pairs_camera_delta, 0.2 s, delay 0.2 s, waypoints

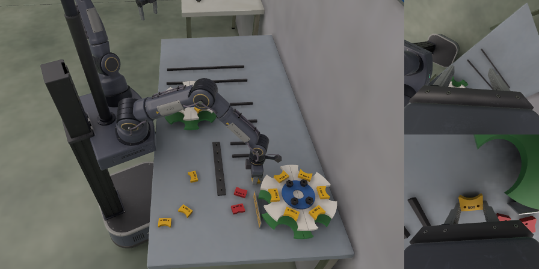R 234 192 1438, 2 68 74, -1 74 -68, 50. L -281 -638 1685, 1 67 74, 65 -56 50, 81. Base. Camera 2036, -1 -67 -74

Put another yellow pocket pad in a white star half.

R: position x=-18 y=-72 z=-29 rotation rx=+0.5 ry=+0.0 rz=-0.1 grip=-12 | L: position x=+0 y=+0 z=+0 rotation rx=-0.1 ry=+0.3 rz=+0.1 | base forward=+0 left=+0 turn_left=+0.0
